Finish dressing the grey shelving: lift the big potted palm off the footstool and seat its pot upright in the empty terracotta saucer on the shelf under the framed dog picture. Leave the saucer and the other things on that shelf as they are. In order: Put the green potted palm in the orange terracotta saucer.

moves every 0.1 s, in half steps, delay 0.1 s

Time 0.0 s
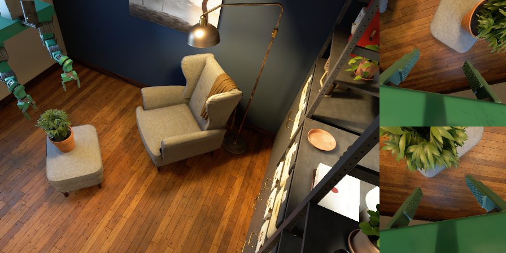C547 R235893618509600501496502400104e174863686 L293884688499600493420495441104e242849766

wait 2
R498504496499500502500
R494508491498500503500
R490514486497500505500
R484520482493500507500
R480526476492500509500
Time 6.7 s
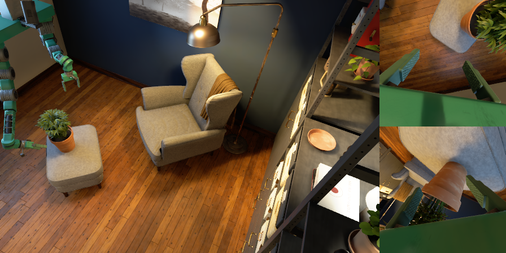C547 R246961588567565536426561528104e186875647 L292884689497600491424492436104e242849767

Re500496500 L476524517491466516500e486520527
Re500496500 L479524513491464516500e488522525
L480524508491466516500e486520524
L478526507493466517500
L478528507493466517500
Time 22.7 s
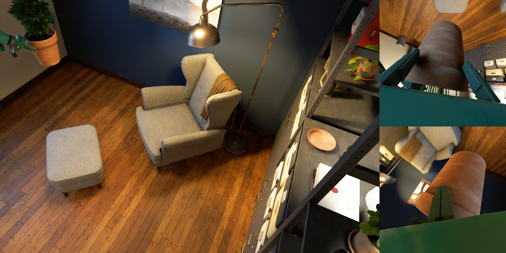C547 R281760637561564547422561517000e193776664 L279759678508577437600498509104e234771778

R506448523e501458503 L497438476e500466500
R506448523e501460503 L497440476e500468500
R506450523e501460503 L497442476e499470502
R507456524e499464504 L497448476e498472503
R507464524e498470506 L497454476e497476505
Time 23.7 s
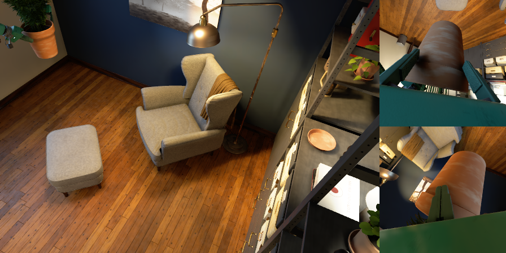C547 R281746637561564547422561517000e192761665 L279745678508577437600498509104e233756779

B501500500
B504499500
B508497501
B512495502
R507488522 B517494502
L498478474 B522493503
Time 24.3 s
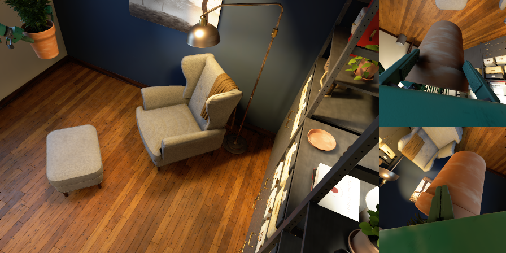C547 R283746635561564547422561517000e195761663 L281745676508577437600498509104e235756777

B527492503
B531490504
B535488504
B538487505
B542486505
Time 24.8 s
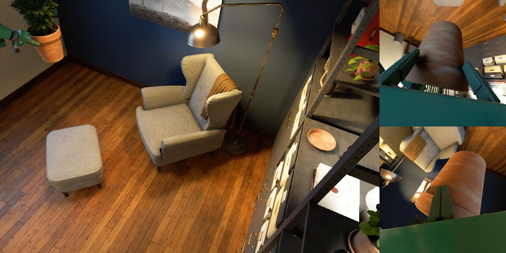C547 R295746626560564548422561516000e207761652 L293745667508577437599498511104e246756767

B546485505
B550483506
B553482506
B557481507
B560480507
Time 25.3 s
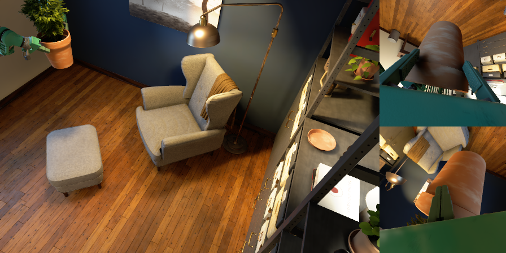C547 R317746611559564549422561514000e227761635 L313745652510577437599498513104e265756750

B562480508
B564479508
B566478508
B569477508
B571477508
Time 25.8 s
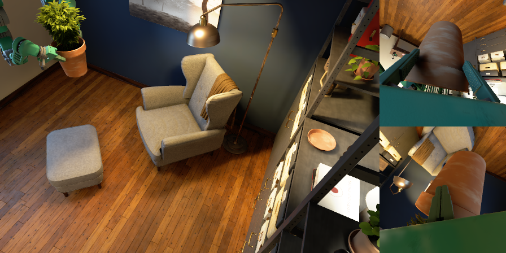C547 R346746591558564551422561512000e256761613 L341745632511577438599498515104e290756729

B571477509
B572476509
B574475509
B575475509
B574476509
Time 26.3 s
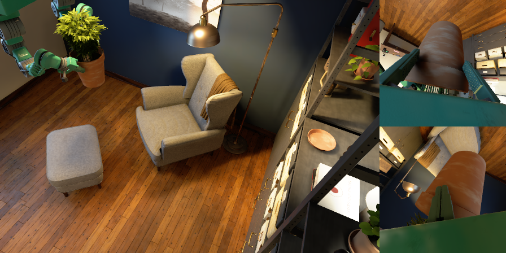C547 R380746569556564552421561510000e289761588 L374745609513577438598498518104e320756705

B573476509
B574476509
B574476509
B572476508
B572476508
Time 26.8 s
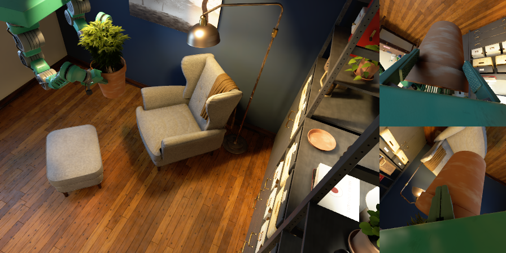C547 R416746548554564554421561507000e325761564 L409745588515577438598498522104e351756682

B570477508
B568478508
B566478508
B563479508
B561480508
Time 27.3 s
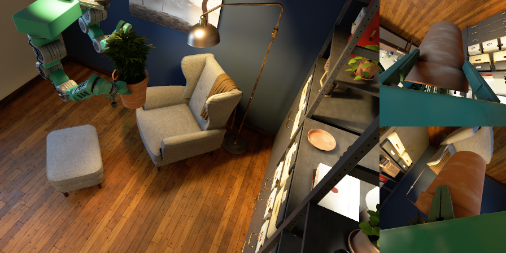C547 R450746528553564556421561505000e358761542 L442745569517577439597498525104e381756661

B560480507
B556481507
B553482506
B550484506
B546485506
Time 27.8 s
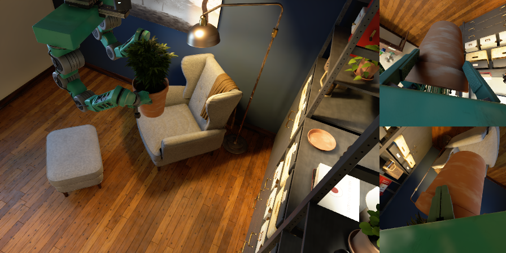C547 R479746513551564557421561503000e387761524 L470745553519577439596498527104e407756644

B542486505
B538487504
B534489504
B530490504
B526491503
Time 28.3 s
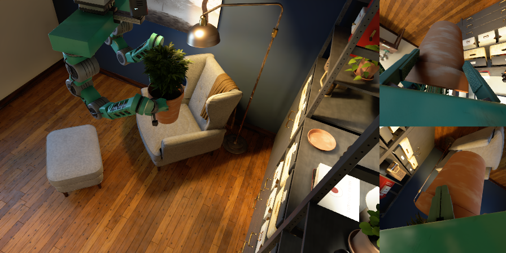C547 R500746503550564558421561501000e408761513 L490745543520577440596498529104e425756632

B521493503
B516495502
B512496502
B508497501
hold
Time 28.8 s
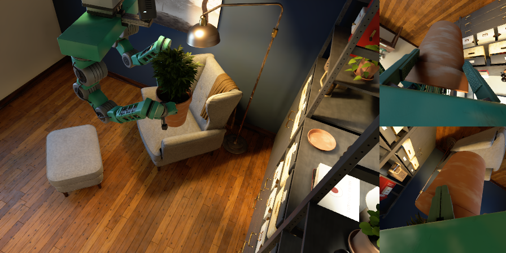C547 R510746499550564558421561500000e418761507 L500745538520577440595498530104e434756627

B504499500
B509499502
B516498504
B523498506
B529497507
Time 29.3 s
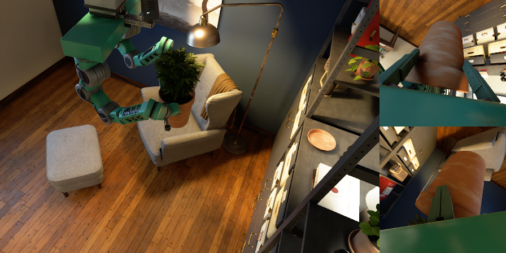C547 R514746498549564559421561500000e422761506 L504745537521577440595498530104e438756625

B535496509
B540495510
B547495511
B552494512
B557494514
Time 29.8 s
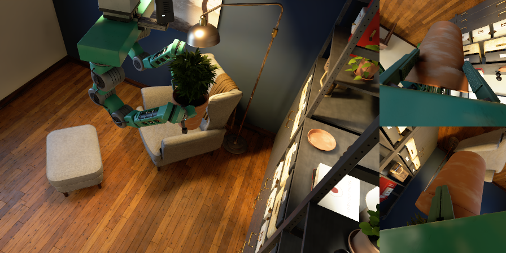C547 R535746495547564560421561497000e442761500 L523745534523577441594498533104e454756620

B560494515
B564493516
B567493517
B570493518
B573493518
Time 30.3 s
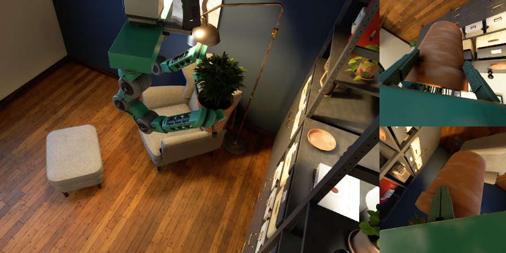C547 R570746492544564563421561493000e477761492 L556745531526577442592498539104e482756613

B575492518
B576492518
B576492519
B575492519
B574492519
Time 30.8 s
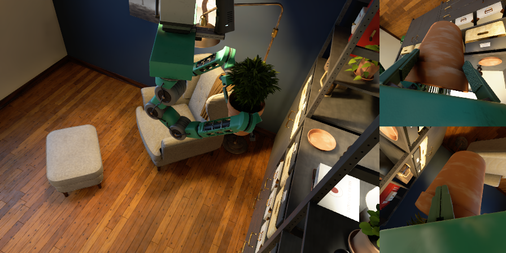C547 R613746491540564566422561488000e521761485 L597745529530577444589498545104e518756606

B574493518
B572493517
B569493517
B565493516
B562493515
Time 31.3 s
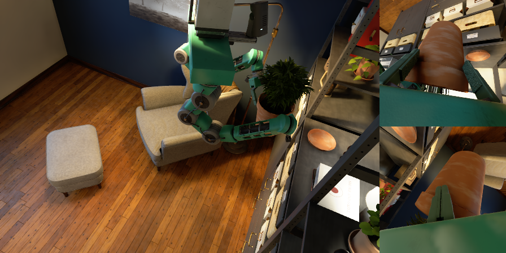C547 R655746494535564568423561482000e563761481 L636745530533577446586498550104e552756602

B559494515
R496488524506494499500 B554494514
B548495512
B543495510
B538496509
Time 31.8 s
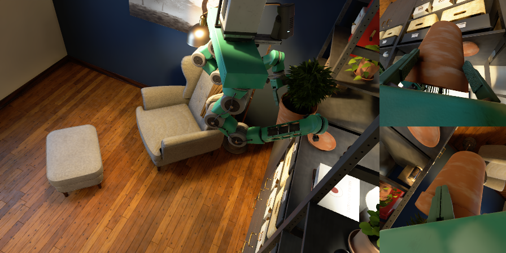C547 R687746497531564570424561478000e596761480 L666745532536577448584498555104e579756600

B532496508
B525497507
B519498505
B512499503
B506499501
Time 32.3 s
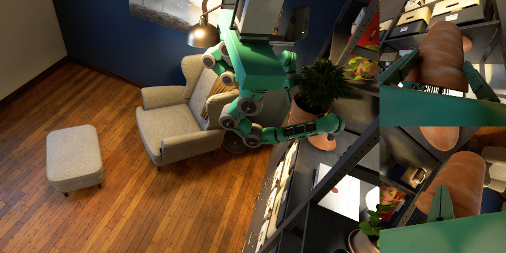C547 R705746500529564571424561476000e614761480 L683745534538577449582498557104e593756599

hold
hold
hold
hold
R525492510506494502500 L540480462487498494510
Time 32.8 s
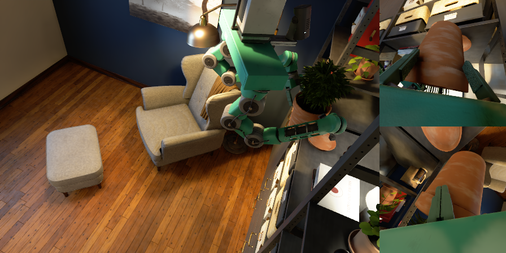C547 R706746500529564571424561476000e615761480 L684745534538577449582498557104e595756599

R557496495508494503500 L571482449489498495500
R577496487508496503500 L592478439488498497500
R574498488507496505500 L591476441488498497500
R572498491507496505500 L590480443489498498500
R575498493508496503500 L592482444491498496500
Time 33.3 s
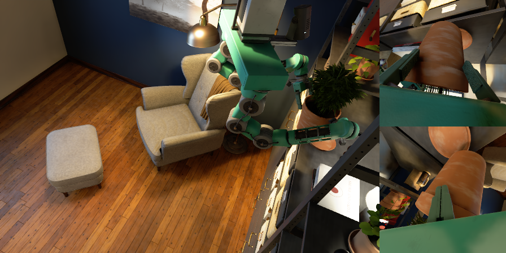C547 R719747494527565571422559477000e627757475 L698746528535579449582500557104e607752593

R576504499509496501500 L592488451
R573514506509496501500 L590498457490496493500
R563520521 L579508469
R550520534 L565512484
R535518541507494497500 L550514488
